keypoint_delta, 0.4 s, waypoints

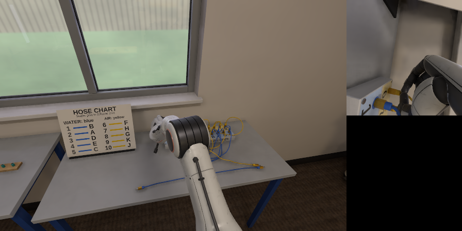R -41 694 870, 54 56 63, -74 -3 67, 0, tips 24 56 155, 27 74 157, 10 64 89, -15 61 79, -31 59 72. Base. Camera 774, 0 56 83, 100 0 0

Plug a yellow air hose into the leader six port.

R495492493504501496497501502t500489500i498514499m499498515r500499510l502495510 B500500500
